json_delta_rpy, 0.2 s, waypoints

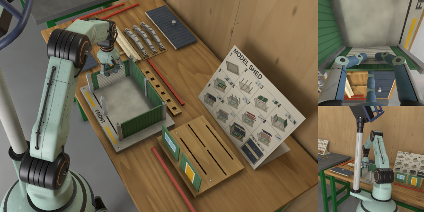R 369 424 94, 0 5 -100, -86 50 2, 26, tips 0 -20 146, 18 10 146, -19 11 146. Base. Camera 60 -569 1218, 29 51 -81, 87 -49 0

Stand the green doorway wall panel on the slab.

{"arm": {"position": {"x": 0.1, "y": 0.1, "z": 0.2}, "rotation": {"roll": -0.4, "pitch": 0.2, "yaw": 0.0}, "grip": 0.20, "thumb": {"thumb_x": 0.0, "thumb_y": -3.1, "thumb_z": 0.3}, "index": {"index_x": 2.4, "index_y": 1.4, "index_z": 0.6}, "middle": {"middle_x": 0.5, "middle_y": 0.0, "middle_z": 0.3}}, "base": {"forward": -0.1, "left": 0.1, "turn_left": 0.0}}
